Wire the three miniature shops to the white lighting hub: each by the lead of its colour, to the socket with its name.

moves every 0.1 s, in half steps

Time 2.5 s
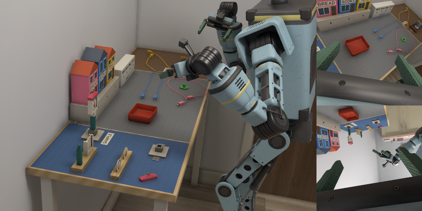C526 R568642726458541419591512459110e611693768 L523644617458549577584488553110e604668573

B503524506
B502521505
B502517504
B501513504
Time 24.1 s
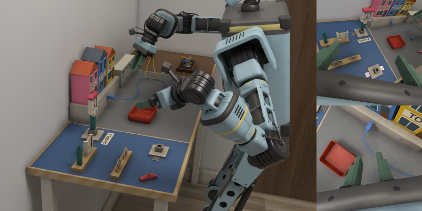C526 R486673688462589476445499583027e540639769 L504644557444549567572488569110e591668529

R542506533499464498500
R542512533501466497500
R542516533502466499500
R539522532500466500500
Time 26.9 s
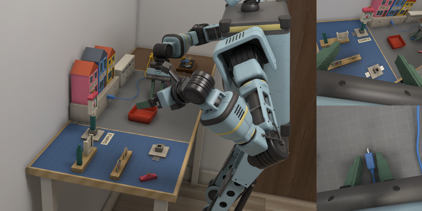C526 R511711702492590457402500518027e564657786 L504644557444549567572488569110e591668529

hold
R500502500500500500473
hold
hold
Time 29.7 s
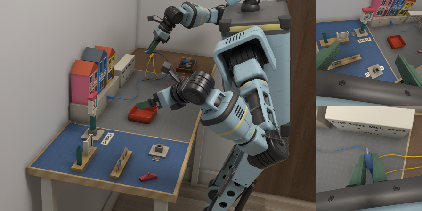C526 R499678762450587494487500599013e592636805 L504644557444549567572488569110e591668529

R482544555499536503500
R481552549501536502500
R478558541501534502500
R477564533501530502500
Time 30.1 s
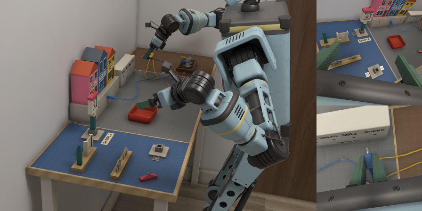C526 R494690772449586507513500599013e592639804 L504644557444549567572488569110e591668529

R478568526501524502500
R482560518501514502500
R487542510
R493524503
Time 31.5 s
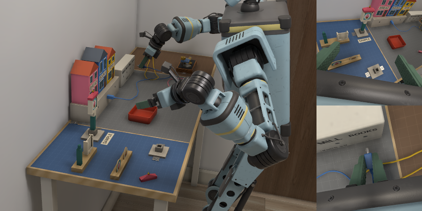C526 R491702775456589510522500598013e585645801 L504644557444549567572488569110e591668529

hold
R500500500
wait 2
R497502503
R493502505502500499500
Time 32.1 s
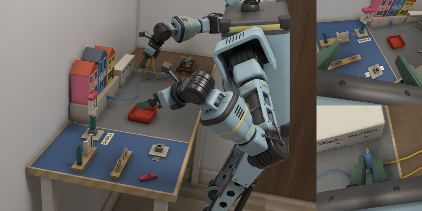C526 R490702775457590509522500598013e585645801 L504644557444549567572488569110e591668529

R487502505
R483500507
R483500505
R484500502
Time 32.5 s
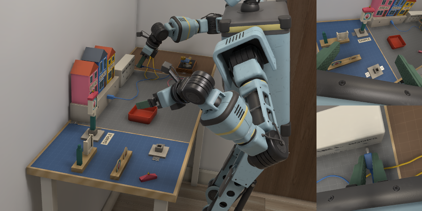C526 R487702776457590510522499598013e582646800 L504644557444549567572488569110e591668529

R484500502
R484498504
R478498505
R469498509500500504500
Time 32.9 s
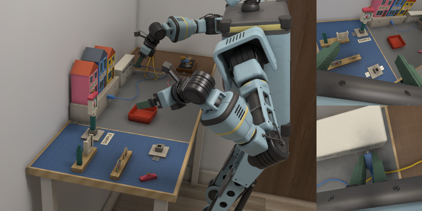C526 R485702777458590510522499598013e580647799 L504644557444549567572488568110e591668529

R459500510501500508500e482498492
R465500510
R465500510
R467502509
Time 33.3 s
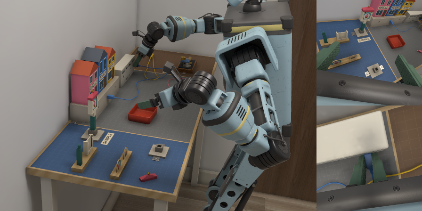C526 R483702777458590510521499598013e577646798 L505644557444549567572488568110e591668529

R481502506
R494502502502500504500
R496502502
R496502502
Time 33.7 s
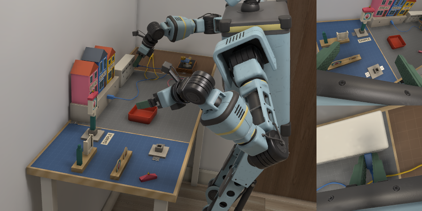C526 R483702777458590510521499598013e578646799 L504644557444549567572488569110e591668529

R496502500499500503500
hold
hold
R496502502501500502514
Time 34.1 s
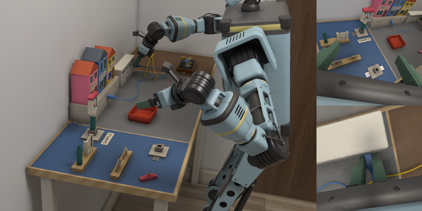C526 R483702777457590510521500598013e579646799 L504644557444549567572488569110e591668529

hold
hold
hold
R498500496
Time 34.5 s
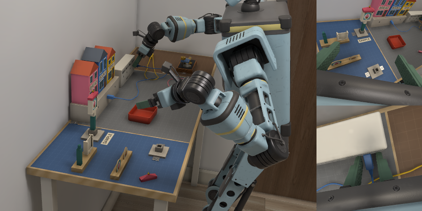C526 R483702778457590510521499598027e579646799 L504644558444549567572488569110e591668529

R504486494
R511470491500498500500
R520454485500490500500
R524446475500482500500
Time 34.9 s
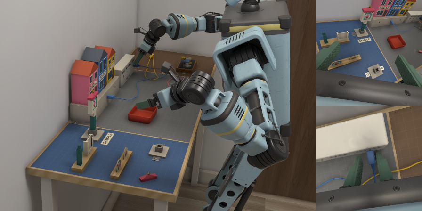C526 R485696776457590509518499598027e581644800 L504644557444549567572488569110e591668529

R528442463499474498500
R529448455499468498500
R529454449500466500500
R529460445500466500500
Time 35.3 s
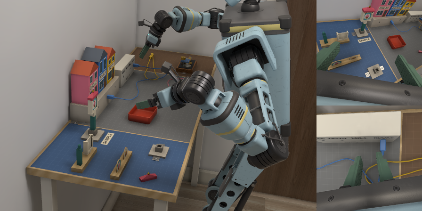C526 R491685767456590499496499600027e584640802 L504644557444549567572488569110e591668529

R531466438499466498500
R532474437499468498500
R529488440500472500500
R526496448500476500500e501494502
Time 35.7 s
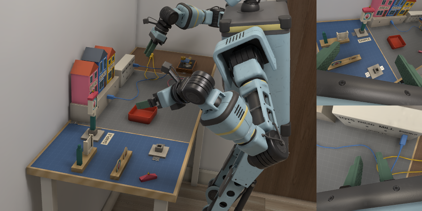C526 R497679755458590490475499597027e585638803 L504644557444549567572488569110e591668529

R522504459499484498500
R515506474
R509506485500498500500
hold
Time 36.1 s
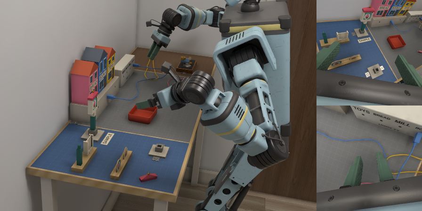C526 R502680747459590486466499594027e585638803 L504644557444549567572488569110e591668529

R500500500
hold
B500500499
B497504491
B491511477
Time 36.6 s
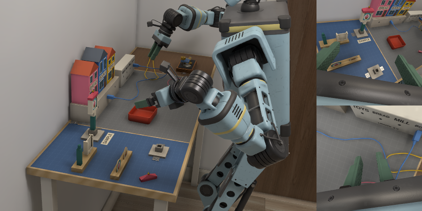C526 R503680748459590486467500594027e587638802 L503644558445549567573488568110e590668529

B486520461
B481527448
B478531439
B477533435
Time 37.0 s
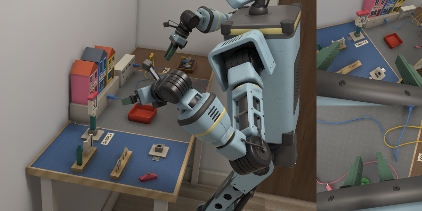C526 R525680748457590493483499599027e612638791 L493644561457549576583488555110e576668520

B479532438
B481529443
B484523453
B488516468
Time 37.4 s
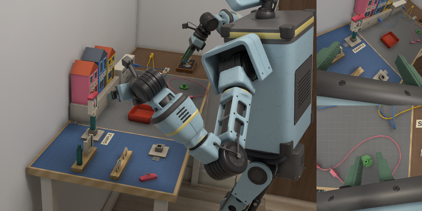C526 R544679746456590500499499600027e639638772 L483644566470549582591488541110e557668511

B494508484
hold
hold
hold
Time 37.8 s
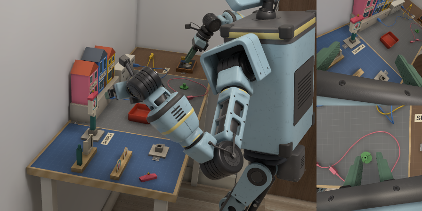C526 R546680746456590501501499600027e643638769 L482644568471549582591488539110e554668510

hold
hold
hold
hold
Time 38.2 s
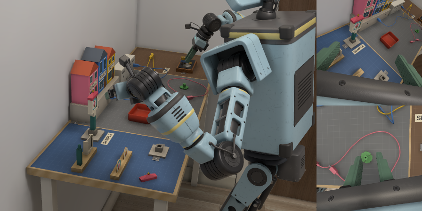C526 R546680746456590501500499600027e643638769 L482644567471549582591488539110e554668510

R502496485500496500500
R507494466500492500500
R510496449500486500500
R512502440500478500500
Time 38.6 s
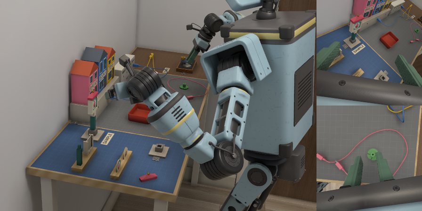C526 R547679738456590497492499600027e643638769 L482644567471549582591488539110e554668510

R514512433500470500500
R516520428500468500500
R514530427500466500500
R513536431499466499500
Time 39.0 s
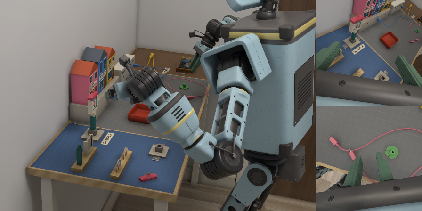C526 R551684722458590487468499595027e641641769 L482644567471549582591488539110e554668510

R512544437499466499500
R512550445500468500500
R510552458500474500500
R508552471500480500500
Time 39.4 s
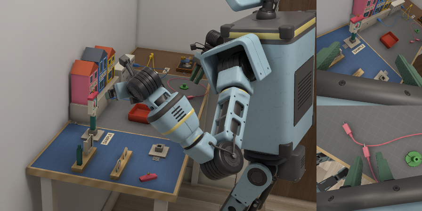C526 R553694712462590478449500586027e638646768 L482644567471549582591488539110e554668510

R505542485500490500500
R502532493500496500500
R500516500
hold
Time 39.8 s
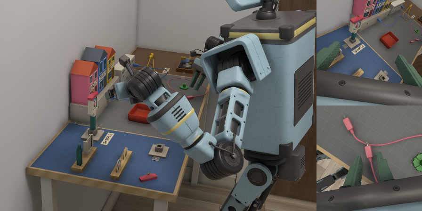C526 R554700710463590476446500584027e638649767 L482644567471549582591488539110e554668510

hold
hold
R495512494e492502500
R489524488e483510497
R488530487e483516494
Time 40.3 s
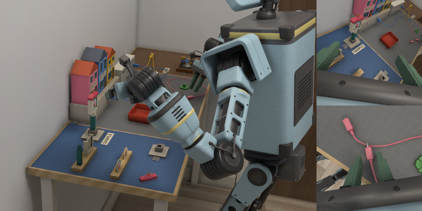C526 R553702710463590476446500584027e636650766 L482644567471549582591488539110e554668510

R489530488e486518494
R493526493
R497524497
R499520501
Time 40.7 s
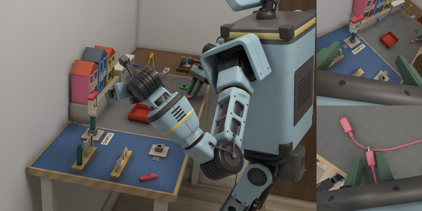C526 R551708707463590476446500584027e634654765 L482644567471549582591488539110e554668510

R500518500
R500510500
R500504500
hold
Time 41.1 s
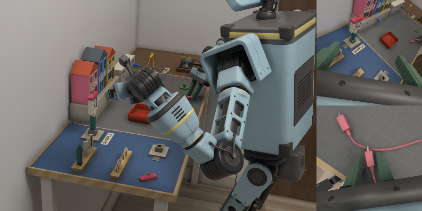C526 R551711707463590476446500584027e634655765 L482644567471549582591488539110e554668510

hold
R500500500500500500473
hold
hold
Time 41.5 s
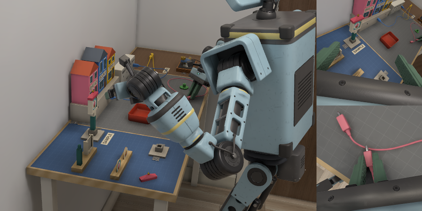C526 R551711707463590476446500584013e634655765 L482644567471549582591488539110e554668510

hold
R500496500
R500478500
R500458506499498501500
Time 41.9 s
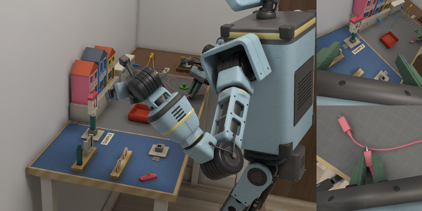C526 R551708708463590476446500584013e634654765 L482644567471549582591488539110e554668510

R502444526500490500500
R501438548500482500500
R502454569500472500500
R505474585500464500500
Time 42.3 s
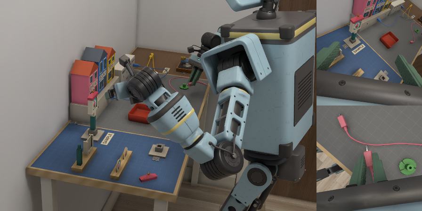C526 R551697719468590470433500574013e639646768 L482644567471549582591488539110e554668510

R505488591500462500500
R505490591500462500500
R505492591501464501500
R503490592501464501500
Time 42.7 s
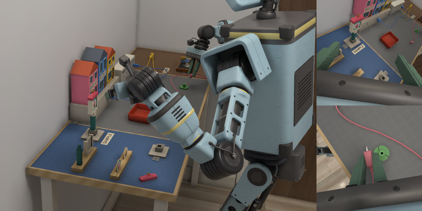C526 R552695739477589462415500553013e642643768 L482644567471549582591488539110e554668510

R498490595503466500500
R488488593501472499500e462490503
R466488567501496499500
R445488535501520501500
